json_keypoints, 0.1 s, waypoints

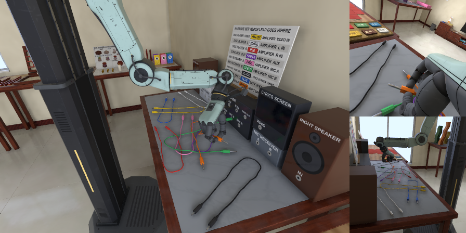R 500 -133 865, 18 -23 -96, -78 -63 0, 1, tips 22 41 127, 25 68 130, 8 54 76, -14 51 67. Base. Camera 366 -714 1310, -5 87 -49, 100 3 -6
{"arm": {"points": [478.3, -106.1, 979.7, 508.0, -126.9, 864.8, 491.9, -139.9, 864.9], "thumb": [21.8, 41.2, 127.3], "index": [24.6, 67.8, 129.8], "middle": [8.3, 54.1, 75.5], "ring": [-13.7, 51.4, 67.2]}, "base": [0.0, 0.0, 0.000]}

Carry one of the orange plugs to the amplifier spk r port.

{"arm": {"points": [482.0, -78.7, 984.7, 516.7, -88.3, 869.8, 506.1, -105.7, 869.9], "thumb": [25.6, 58.6, 118.9], "index": [28.5, 51.4, 119.6], "middle": [8.3, 53.3, 76.2], "ring": [-13.7, 51.4, 67.1]}}
